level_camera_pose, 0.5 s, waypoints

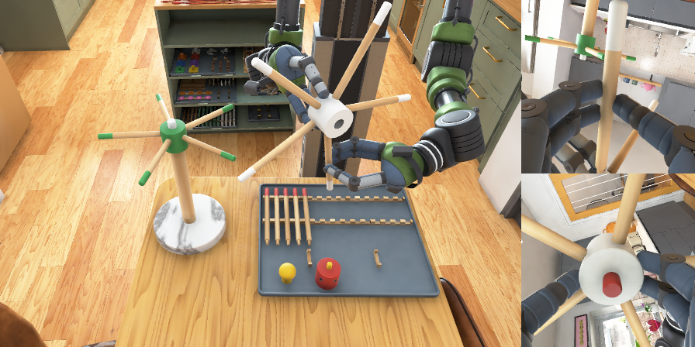R 99 367 539, 43 5 -90, 13 98 12, 42, tips 0 -28 144, 12 31 147, -12 31 146. L 131 491 535, -98 14 16, -15 13 -98, 5, tips 0 11 144, 12 -11 146, -12 -11 146. Base. Camera 1762, 0 69 72, 100 0 0
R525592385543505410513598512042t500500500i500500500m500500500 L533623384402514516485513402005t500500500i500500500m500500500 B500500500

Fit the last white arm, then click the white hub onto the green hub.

R525593385543505410513598512027t500530488i500473491m500474492 L532616383402514517485513402000t500475485i500525487m500524488
